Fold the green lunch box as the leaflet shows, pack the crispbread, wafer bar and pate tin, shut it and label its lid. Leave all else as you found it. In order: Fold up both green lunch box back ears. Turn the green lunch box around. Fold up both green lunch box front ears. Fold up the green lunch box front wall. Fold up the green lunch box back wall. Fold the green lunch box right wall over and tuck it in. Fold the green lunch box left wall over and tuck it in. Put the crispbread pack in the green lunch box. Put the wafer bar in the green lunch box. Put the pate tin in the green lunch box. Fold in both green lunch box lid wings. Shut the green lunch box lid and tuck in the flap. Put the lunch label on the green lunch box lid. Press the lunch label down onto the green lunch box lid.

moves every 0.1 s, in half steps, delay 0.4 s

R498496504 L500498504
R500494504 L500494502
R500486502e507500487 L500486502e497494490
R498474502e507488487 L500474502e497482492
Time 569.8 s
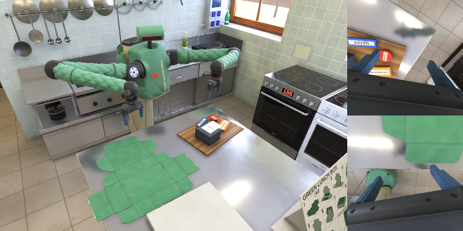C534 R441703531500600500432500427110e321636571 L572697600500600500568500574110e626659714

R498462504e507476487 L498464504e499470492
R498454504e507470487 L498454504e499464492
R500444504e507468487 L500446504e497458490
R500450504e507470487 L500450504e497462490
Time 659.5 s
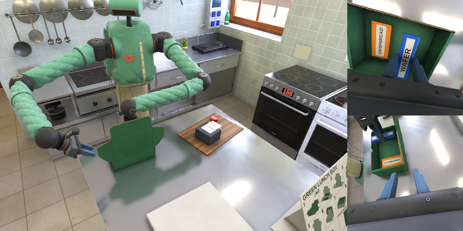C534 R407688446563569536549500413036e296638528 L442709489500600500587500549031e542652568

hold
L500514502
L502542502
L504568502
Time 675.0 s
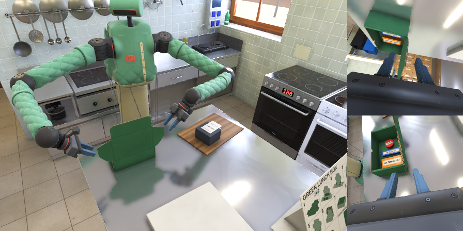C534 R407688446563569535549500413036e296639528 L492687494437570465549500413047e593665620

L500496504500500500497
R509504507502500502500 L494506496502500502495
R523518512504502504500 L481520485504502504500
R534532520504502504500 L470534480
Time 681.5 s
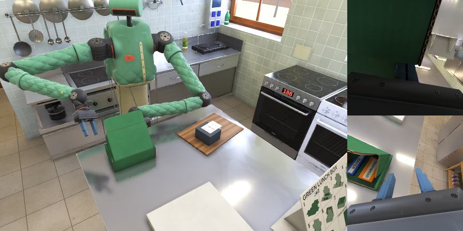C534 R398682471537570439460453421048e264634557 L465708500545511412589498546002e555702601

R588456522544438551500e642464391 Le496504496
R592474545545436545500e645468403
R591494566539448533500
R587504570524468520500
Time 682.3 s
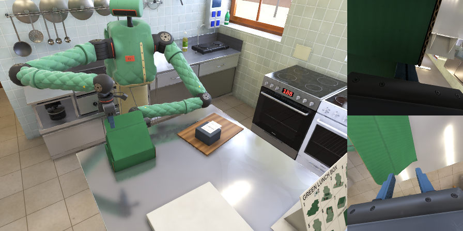C534 R429668477501600498548498412048e309621520 L465708500545511412589498545002e554703600

R535514544
R503518542500500498503
R483532539
R482534531500500500504
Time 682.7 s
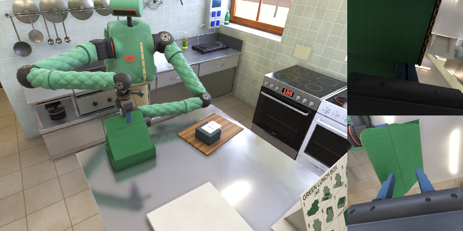C534 R443670488500600500550500413048e319621516 L465708500546511412589498546002e554702600

R490542523
R497550514500500500505
R504554500494500496500
R509550487483500491487
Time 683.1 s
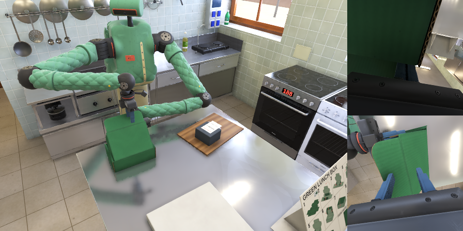C534 R443676496500600500550500413054e319623516 L464708500545510411589498545002e554702600

R513544479
R513538479494500496477
R515526479487500493500
R511522485475500486500
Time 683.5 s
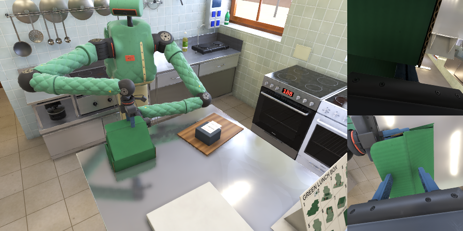C534 R444686496502600496550495413059e317628516 L465708500546511412589498546002e554702600

R507512491475500486500
R502502496485500491500
hold
hold
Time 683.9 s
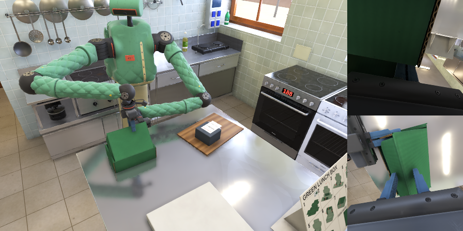C534 R446691492508599486549484414036e316631517 L465708500546511412589497546002e554702600

R506500498 L498496506498502498515
R508500495496500498500 L497496508
L491494519
R504500498498500500497 L484494533
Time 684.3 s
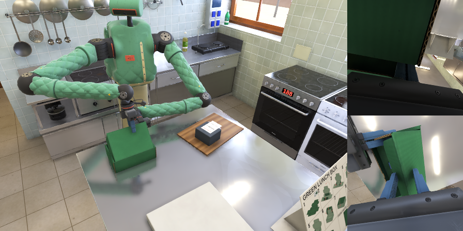C534 R446692492512597480549477416036e314632518 L465708500546511412589497546002e554702600

L472490560e490514503
R502500502498500498496 L466488581500500502500e488518505
R499506508492500495500 L486484585507500514500e506520524
R493514515481500491500 L520480577512502527500e531518546
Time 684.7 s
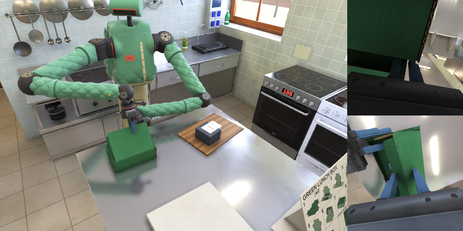C534 R447692491512597479548476416036e315632517 L463707503546511412589497546017e554703601

R489528521471500484500 L558478556517502537500e557512564
R488538527462500479500 L579480540521502543500e568508575
R486548527456500475500 L588478530525498544500e570500575
R488552523456500475500 L586480528525500540500e569490573
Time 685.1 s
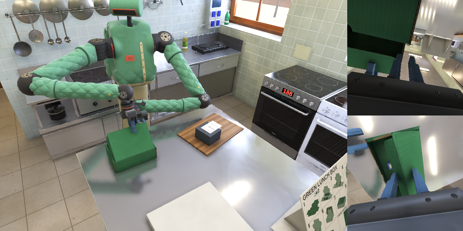C534 R446693492515595473548469418034e313633519 L461704518544519412589504545017e555707606

R489552519456500475500 L586478522527516512500e589454566
R491544515464500481500 L585480516528538478518e609414560
R495526512496500498500 L585486512529556458500e619382566
R495510510527500516505 L589498514528568448500e620366579
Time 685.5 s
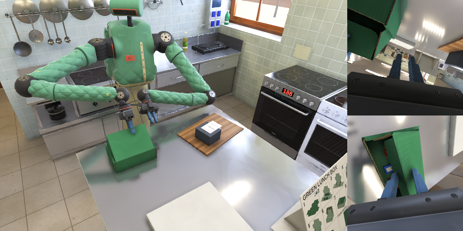C534 R444702497530579447540439431034e302642525 L477701526534545417585523547017e570707621

R499494508544500525500 L589504516526574446500e609364590
R497494508546500527510 L589506516522574448500e591372594
R495496510546500527500 L587504514516576451500e575378595
R493498511546500527506 L585504514512578451500
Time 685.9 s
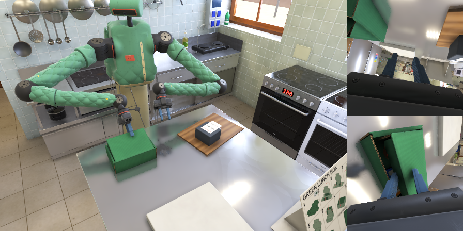C534 R442708499534573441536431437034e299649528 L492698528519555419598498522035e587692631

R495498512542500523500 L581502514507576453500
R495498510534500520500e542486477 L575502513503572460500
R493504513527500516504 L567502513501566464500
R493510513521500513500 L561500512498560468500e515436543
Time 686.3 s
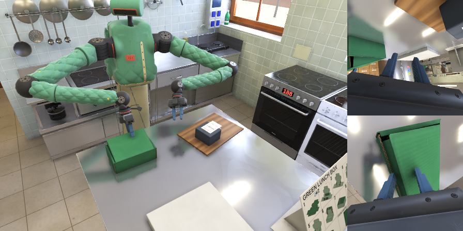C534 R441708501519593467546462420051e305640523 L510700531498563423587463468035e606666651

R493516511517500509500 L555500510496556472500e510444533
R491520511515500507500 L551502510494552474500e508454527
R493520509510500505500 L547502511492550476500e505462520
R494516506506500504500 L545500509490548479500e503462510
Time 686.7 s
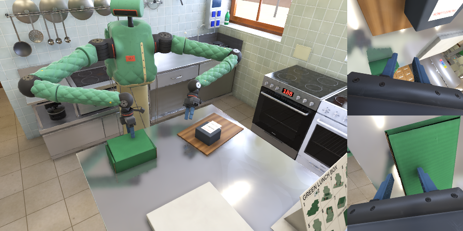C534 R440709503505599491550490414055e312637519 L527701534478568430543443430035e615644671

R496516504504500504500 L545500509490548479500e503468508
R496512504 L543500511488546479500
L543500511487546481500
L543500511487546483500
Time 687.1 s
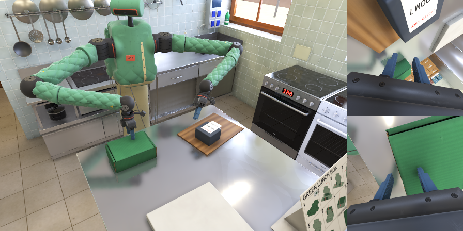C534 R440713505501600498550498413055e314638518 L538702536466570437506435424035e617635678

R496498502502500500500 L547498511487546483500e499530508
R496486502 L559498512485548483500
R496468500 L573502515483546485500
R487446487 L585504514487532491500
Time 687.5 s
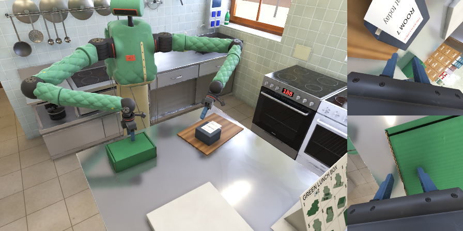C534 R439715505500600499550500413055e315639518 L548703537456570444474430434035e617633683

R474434472500500500460 L587508512
R458444453500500500460 L567510509498502498500
R447464438500500500460 L545514507
R439484428500500500474 L520510503
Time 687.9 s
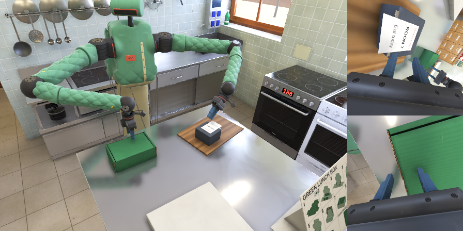C534 R439709504500600500550500413055e314637518 L563703540447569452450428452035e617638689

R439492428e477494512 L504504500
R439496428e483492509 L498500500
R438494426
R439494428
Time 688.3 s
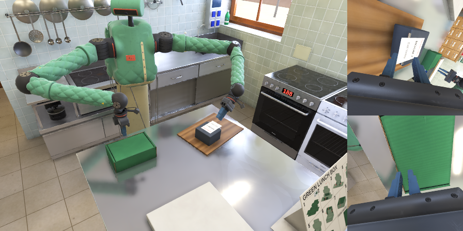C534 R429701492500600500550501413000e306634522 L574706541446569451449428453035e617639691

R441494430
R447496440
R461496455
R480498477
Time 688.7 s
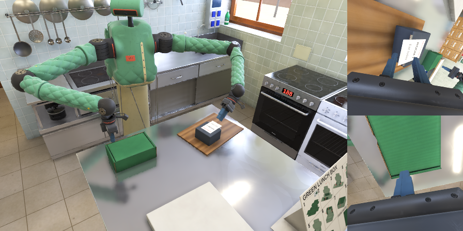C534 R417701477500600501550501413000e300632525 L574707541447569451449428453035e617640691

hold
R498498502
R498496502
hold
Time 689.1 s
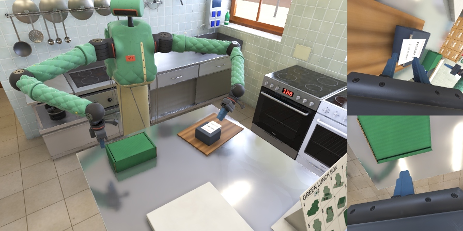C534 R409700467500600501550501413000e298632527 L574707541447569451449428453035e617640691

hold
L496496500
L494496500
hold
hold
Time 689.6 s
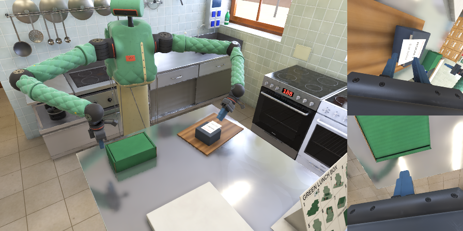C534 R409700467500600500550500413000e297632527 L574707541447569451449428453035e617640691

hold
L485510491
L473522482
L468530478
L474524480
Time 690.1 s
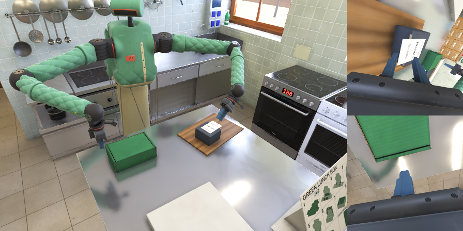C534 R409700467500600500550500413000e298632527 L574707541447569451449428453035e617640691

L483514489
L492500497
L496486502
L496476502e499496482
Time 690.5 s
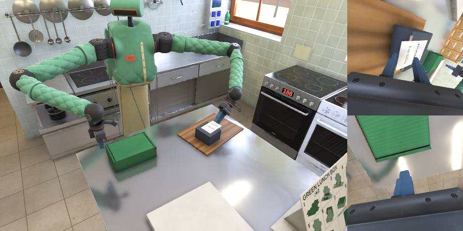C534 R409700467500600500550500413000e298633527 L569712537447569452449428453035e616642686

L496478500e499496482
L496484498e499500482
Le499506482
hold
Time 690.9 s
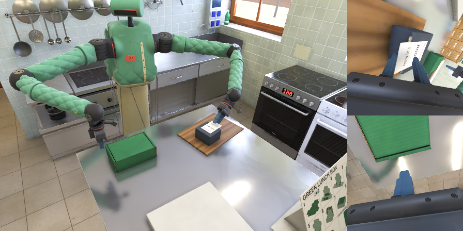C534 R409700467500600500550500413000e297632527 L568711536447569451449428453035e616642685

L498496502500500500465
hold
hold
hold
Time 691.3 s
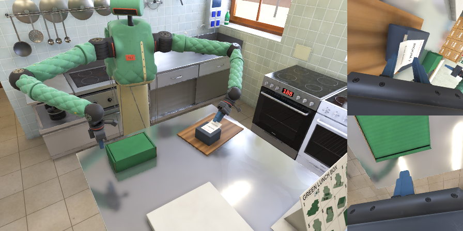C534 R409700467500600500550500413000e298632527 L568709536447569451449428453035e616641685

hold
hold
L498486502
L500474502
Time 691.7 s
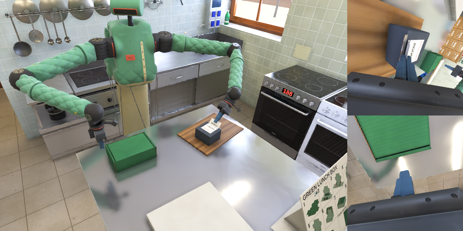C534 R409700467500600500550500413000e298632527 L568709536447569452449428453000e616641685

L498460500
L494450498
L488446495
L485442491e500486474
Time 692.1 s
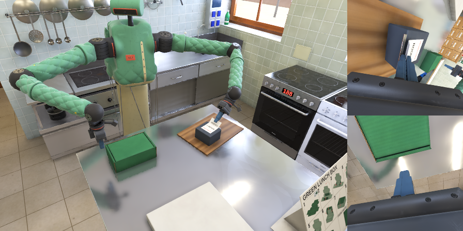C534 R409700467500600500550500413000e298632527 L568708536447569452449428453000e616641685

L485418491e503474480
L481392493500498500500
L455396485500488500500
L424424473498478500500
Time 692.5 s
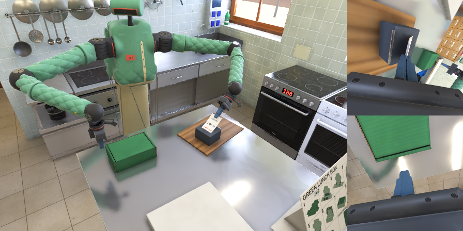C534 R409700467500600500550500413000e298632527 L566699535447569451449428453000e617639686

L401458465498468502500
L397488463498464502500e495486430
L397500463498462502500
Re512502493 L399502463496462502500e490514415
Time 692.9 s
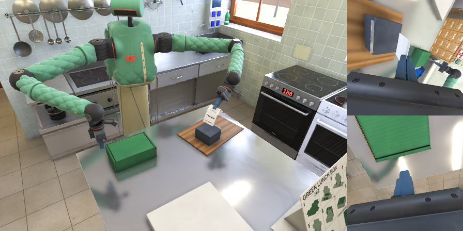C534 R409700467500600500550500413000e297632527 L558678531451569447453428449000e617632683

L399504465496462502500e485540407
L397504465496460500500e476542387
L391502462496458500500
L387502460496456500500
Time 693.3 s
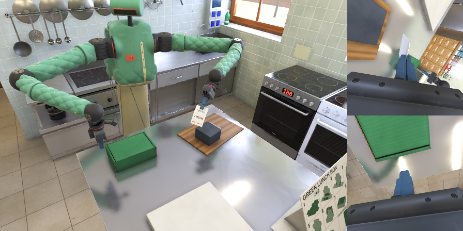C534 R409700467500600500550500413000e298632527 L537678523465568435468426440000e616631670

L387504460496454502500
L387502460496454500500e428542337
L385506462496454500500
L387504464496456500500
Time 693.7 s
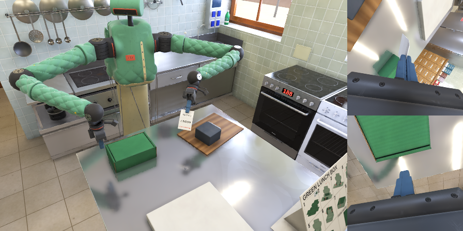C534 R409700467500600500550500413000e298632527 L515679515485566427487425435000e610639646

L385504466496456500500
L389504466496456498500e373520347
L387504466496454498500e363502352
L387502466496456498500e352504364
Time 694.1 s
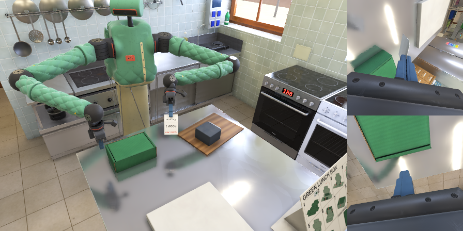C534 R409701466500600500550500413000e297632527 L492680506509564424508423436000e594647614

L388504470498462498500e351518386
L381504469500478498500e359520406
L385508466e381518430
L387520466e384522442
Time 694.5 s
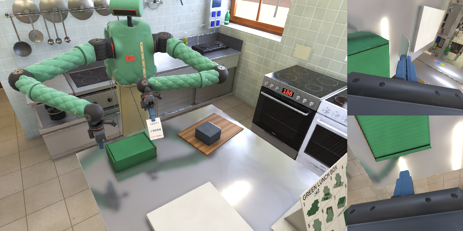C534 R409700466500600500550500413000e297632527 L471682499530562428524422443000e574649590

L402534471e401526457
L435544483e430528475
L469546492
L492528501
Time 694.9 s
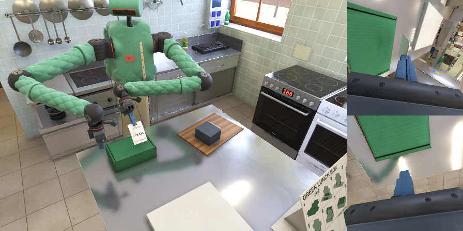C534 R409700467500600500550500413000e298632526 L444685490540562433531421447000e541653568

hold
L502496504
hold
hold
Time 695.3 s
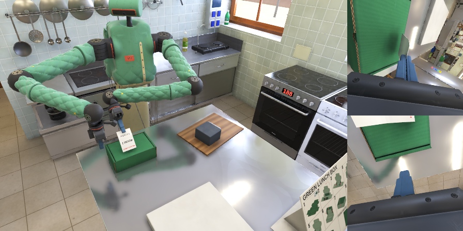C534 R409700467500600500550500413000e298632526 L434693487540562432531421447000e532657565

hold
L504496504
hold
hold
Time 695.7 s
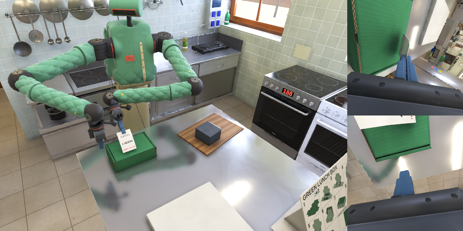C534 R409700467500600500550500413000e298632526 L434693487540562432531421447000e532657565

hold
hold
R521496509 L502512502
R545496513502500502500 L502528502500498500500
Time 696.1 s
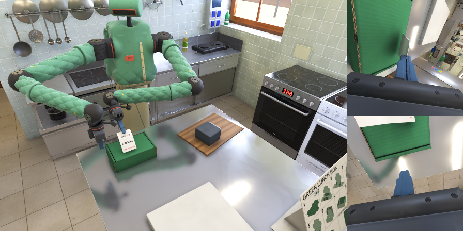C534 R409700467500600500550500413000e298632526 L435693487540562432531421447000e533657565

R568498519504500504500e564506463 L499538510
R580498522506500504500e577502458 L491540521
R584496524506498504500 L490540523
R586496524506498504500 L489538519
R584508526506500504500 L493534515e488520503
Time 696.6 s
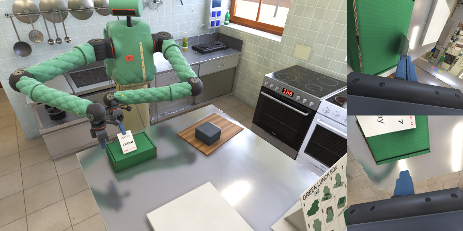C534 R415700468499600501550502413000e304632523 L435697487541562433531421447000e532660565

R576520523506500504500 L497528510e492514503
R555536518506500504500 L498516504
R535552511 L500510502
R513548507502500502500
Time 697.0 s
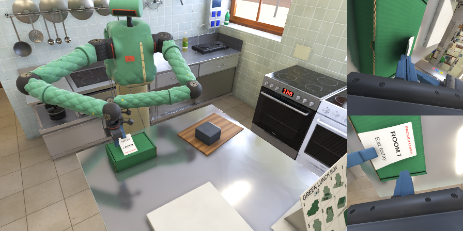C534 R432701472496600506551507414000e319633516 L433706491541562433531421447000e530665566

R504538506
R500524502 L500496504
R500518502
hold
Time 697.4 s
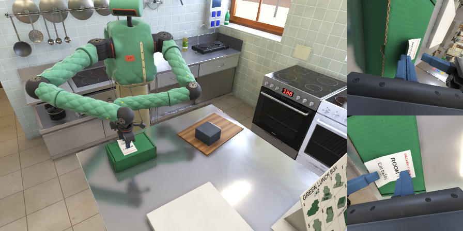C534 R442710475494599510550511414000e327637513 L433710491541562433531421447000e530666566

hold
hold
L500494504500500500510
L500490504
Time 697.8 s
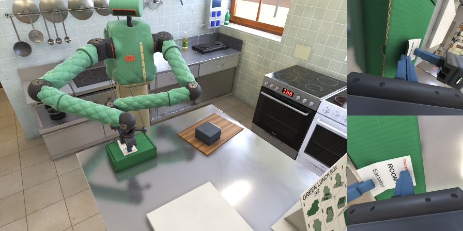C534 R442714475494599510550512414000e328639513 L433710491540562432531421447000e530666567

L499488508
L495484514
L484472529
R500504502 L479458546
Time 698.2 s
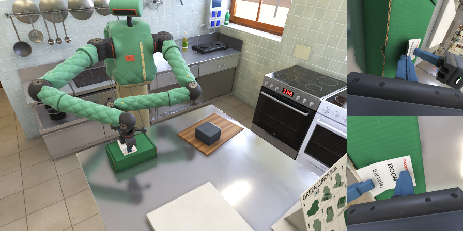C534 R442714475494599510550512414000e328639513 L433710491540561432531421447009e530666566

R500490502 L491444565
R499478508498500498500e500492500 L516438577e529484506
R484476533487500493500e465490511 L552446574e555480518
R468484560479500489500e434496525 L581458566500500500540e581482532
